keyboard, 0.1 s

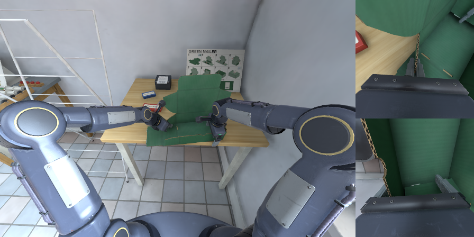R 177 530 443, 0 97 23, -14 -22 97, 110. L -45 527 505, 49 75 45, 67 1 -74, 3. Base. Camera 1346, 0 69 73, 100 0 0

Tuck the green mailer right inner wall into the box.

L> a1 f2
